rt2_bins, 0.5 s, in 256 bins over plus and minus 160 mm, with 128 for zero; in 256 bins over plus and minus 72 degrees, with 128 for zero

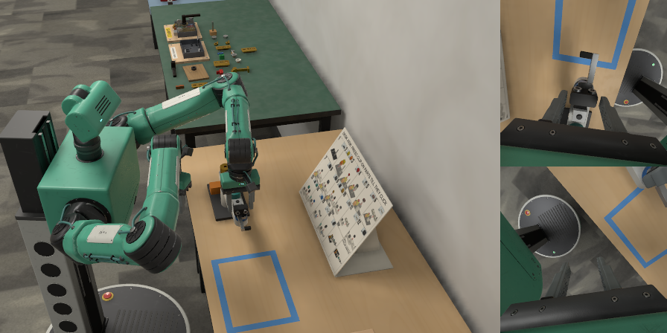R 307 -98 244, 0 1 -100, 96 -30 0, 46. L 497 -22 189, -1 2 -100, -97 -25 0, 54. Base. Camera 607 -1343 1325, -5 80 -60, 100 5 -1

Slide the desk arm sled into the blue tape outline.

0 128 128 128 128 128 128 149 110 190 149 128 128 128 92 128 128 128
